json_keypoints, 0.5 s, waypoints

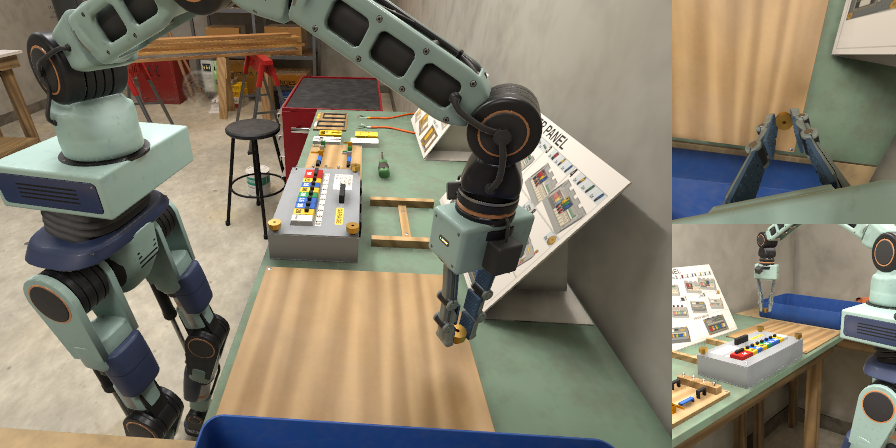R 666 -170 86, 1 1 -100, 84 54 1, 23. Base. Camera 580 -583 486, -17 83 -53, 98 21 1
{"arm": {"points": [664.7, -171.1, 206.3, 647.7, -182.2, 86.1, 684.1, -158.6, 86.6]}, "base": [0.0, 0.0, 0.000]}

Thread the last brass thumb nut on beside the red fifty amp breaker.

{"arm": {"points": [603.7, -90.2, 235.1, 603.0, -106.4, 115.0, 604.8, -72.5, 115.3]}}
